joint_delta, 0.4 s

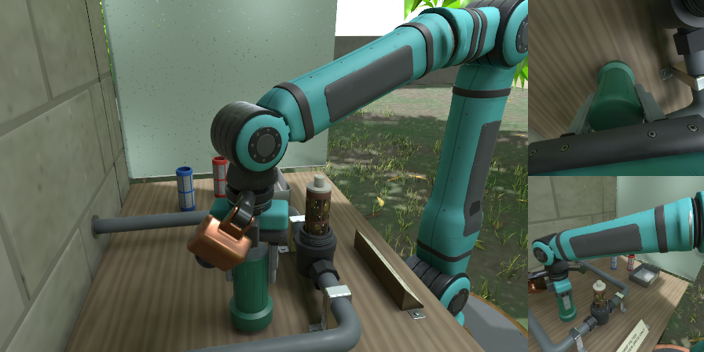R joints -9 -6 114 0 72 -55, 572 84 94, 0 0 -100, -90 43 0, 56. Camera 718 520 452, -33 -86 -38, -93 36 0

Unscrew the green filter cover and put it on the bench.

R501504506502493500490
